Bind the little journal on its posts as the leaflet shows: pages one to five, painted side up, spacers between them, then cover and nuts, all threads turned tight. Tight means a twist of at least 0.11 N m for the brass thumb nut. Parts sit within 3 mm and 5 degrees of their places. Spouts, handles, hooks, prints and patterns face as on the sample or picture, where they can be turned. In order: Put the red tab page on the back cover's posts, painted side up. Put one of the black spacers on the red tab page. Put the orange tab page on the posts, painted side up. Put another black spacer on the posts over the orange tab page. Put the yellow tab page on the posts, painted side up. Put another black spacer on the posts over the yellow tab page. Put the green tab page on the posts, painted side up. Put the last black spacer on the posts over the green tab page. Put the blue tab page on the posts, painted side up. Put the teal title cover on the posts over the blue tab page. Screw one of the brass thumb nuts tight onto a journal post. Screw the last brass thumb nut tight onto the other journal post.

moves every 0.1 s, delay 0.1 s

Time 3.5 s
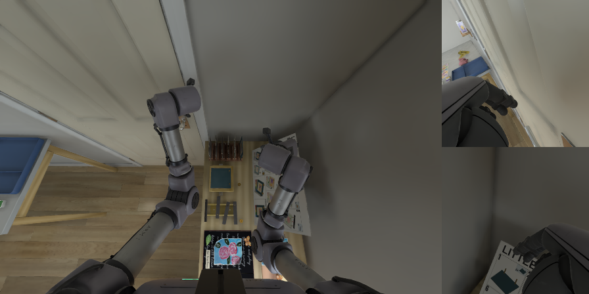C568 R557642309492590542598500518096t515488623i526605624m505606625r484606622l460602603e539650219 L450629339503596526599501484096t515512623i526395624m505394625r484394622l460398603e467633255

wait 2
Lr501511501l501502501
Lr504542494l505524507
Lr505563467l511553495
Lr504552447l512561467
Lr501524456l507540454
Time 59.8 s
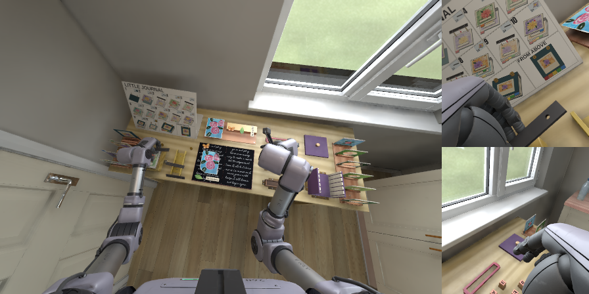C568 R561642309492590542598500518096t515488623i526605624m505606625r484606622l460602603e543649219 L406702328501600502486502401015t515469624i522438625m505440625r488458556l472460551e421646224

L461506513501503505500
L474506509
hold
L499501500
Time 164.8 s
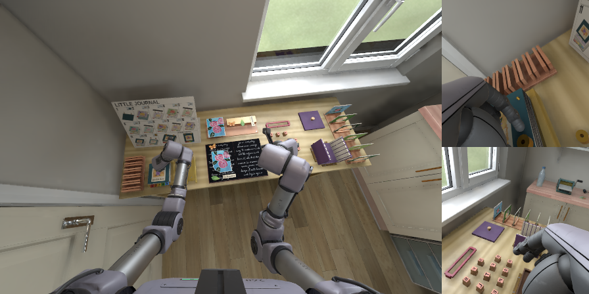C569 R560644308493590542599500517096t515488623i526605624m505606625r484606622l460602603e541651217 L420709305500600501592499539012t515473625i522435625m505457574r489460566l473463559e454649232

L501500501499453500500
L500501501499461500500
L501501500499471500500
L501500500499480500500
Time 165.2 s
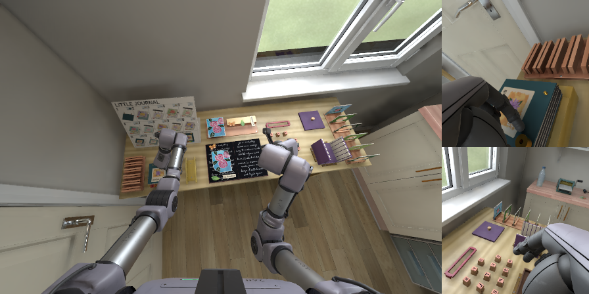C569 R560644308493590542599500517096t515488623i526605624m505606625r484606622l460602603e541651217 L420709306500600501549500587012t515473625i522435625m505457574r489460566l473463559e449641250

L501500500499489499500
hold
hold
L500500500500500500500
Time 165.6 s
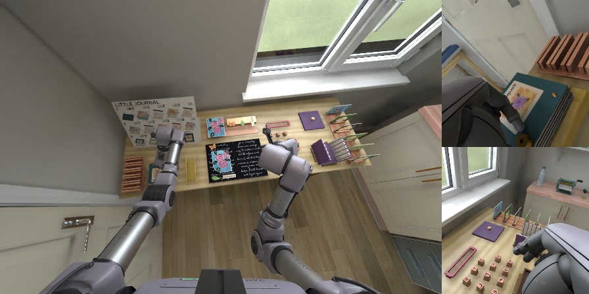C569 R560644308493590542599500517096t515488623i526605624m505606625r484606622l460602603e541651217 L420709306500600500536500593012t515473625i522435625m505457574r489460566l473463559e447638255

hold
Lt500498500
Lt500494500i500503501
hold
Lt500495500i499504500
L500501500t500500499i499506500
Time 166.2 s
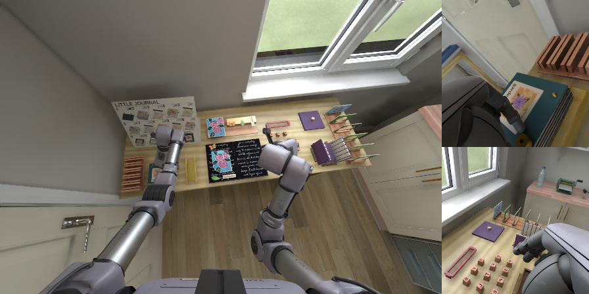C569 R560644308493590542599500517096t515488623i526605624m505606625r484606622l460602603e541651217 L420709306500600500536500593008t515469625i522436626m505457574r489460566l473463559e447638255

Lt500501500i499507500
L500500500t501496499i500504499
Lt501490498i499506497m500500499r500500498l500500499
Lt502484495i499509495m500500497r500500497l500500497
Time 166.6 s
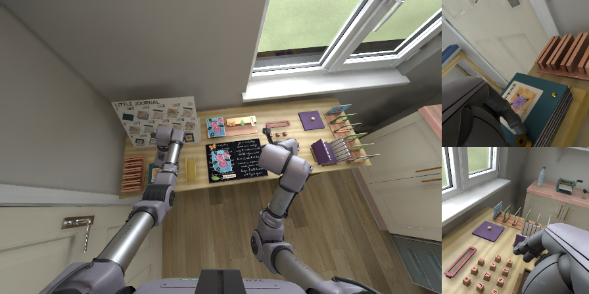C569 R560644308493590542599500517096t515488623i526605624m505606625r484606622l460602603e541651217 L420709306500600500536500593006t514469625i521441627m505457574r489460566l473463559e447638255

Lt501487496i499508496
L500500500500501500500t502494498i500505498m500500497r500500497
L500500500500505500500t502495499i499506498m500500497r500500497l500500498
L500500500500511500500m500500497l500500498
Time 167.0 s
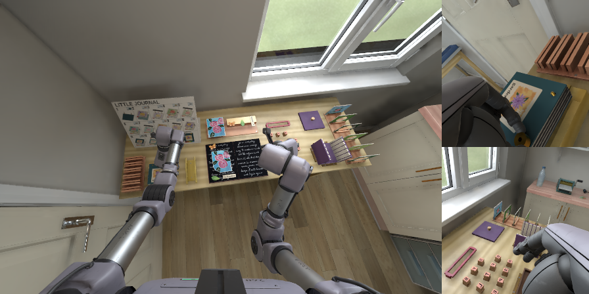C569 R560644308493590542599500517096t515488623i526605624m505606625r484606622l460602603e541651217 L420710306500600500536500593003t514466624i522439625m505457571r489460563l473463556e447638255

L500500499500518500500m500500497r500500497
L499500499500525500500
L499500499500532500500m500499498r500499498l500499499
L499500499501537500500t501493498m500499498
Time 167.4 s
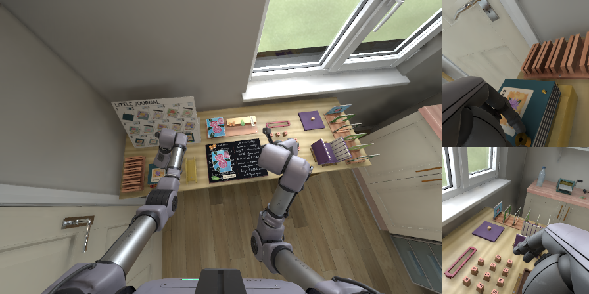C569 R560644308493590542599500517096t515488623i526605624m505606625r484606622l460602603e541651217 L420710306500600500559500581004t515467624i522439625m505456567r489460559l473463554e450642249

L499500499501540500500r500499499l500499499
L498500499500542501500t501492498i500508498m500500498r500499499l500499499
L498500500500542501500t501491497i499510497r500499498l500499498
L499500499500542500500t501489497i499511496m500500498
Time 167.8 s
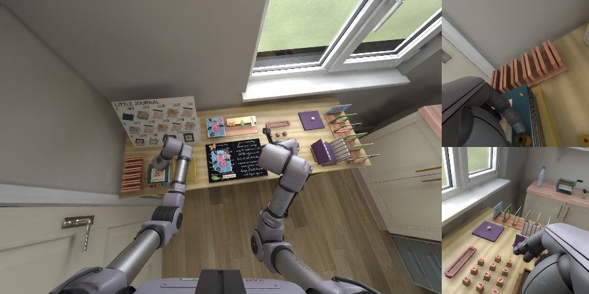C569 R560644308493590542599500517096t515488623i526605624m505606625r484606622l460602603e541651217 L419710305500600500594500535004t515466624i522439625m505456565r488459558l473461553e454648234

L498500499501541500500t501488496i499513495r500499498l500499498
L498500500501542500500t502487496i499514495
L498501500501543500500
L498500501501542500500
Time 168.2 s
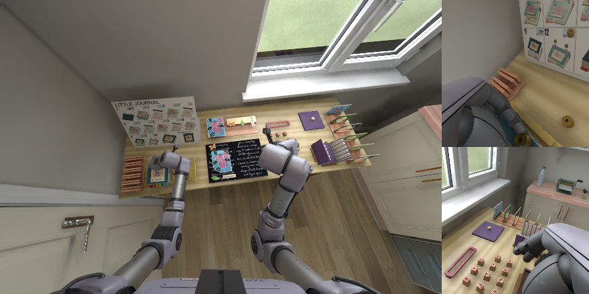C569 R560644308493590542599500517096t515488623i526605624m505606625r484606622l460602603e541651217 L419710305500600499596500472003t514466624i522440625m505456563r488457556l472460551e453653218

L498500501501542499500
L499500501500541499500
L499500501500542499500
L499500501501541499500
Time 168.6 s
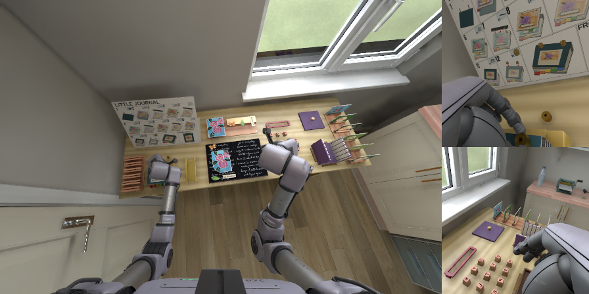C569 R560644308493590542599500517096t515488623i526605624m505606625r484606622l460602603e541651217 L418710305499600499561500421003t514466624i522440625m505456563r488457556l472460551e445654206

L499500501501542499500
L499500501500543499500
L500500502500542499500
L500500502500542499500
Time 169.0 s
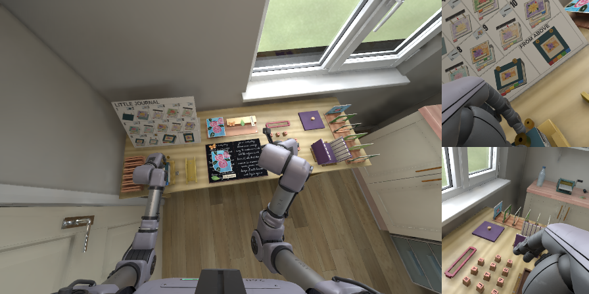C569 R560644308493590542599500517096t515488623i526605624m505606625r484606622l460602603e541651217 L418710306499600500503500400003t514466624i522440625m505456563r488457556l472460551e430652202

L501500502499543498500
L501500501499542498500
L501500501500542498500
L501500501499542499500
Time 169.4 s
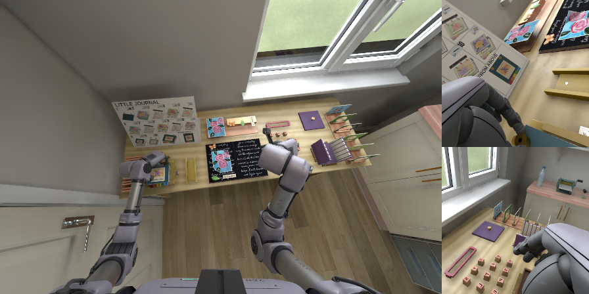C569 R560644308493590542599500517096t515488623i526605624m505606625r484606622l460602603e541651217 L418710306499600500443499418003t514466624i522440625m505456563r488457556l472460551e416649209

L501500501499542499500
L502500500499542499500
L502500500499542499500
L502500500498543499500
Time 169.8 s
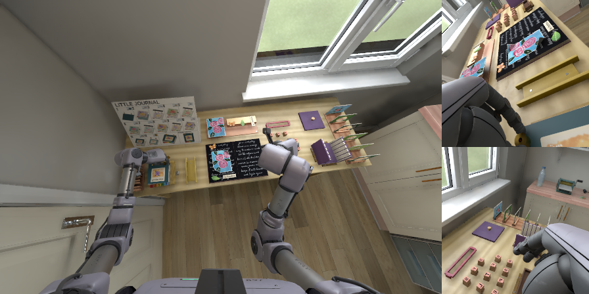C569 R560644308493590542599500517096t515488623i526605624m505606625r484606622l460602603e541651217 L419710307499600501406499467003t514466624i522440625m505456563r488457556l472460551e413645225

L502500500498542499500
L502500499499541500500
L502499499499541500500
L502499499499540500500
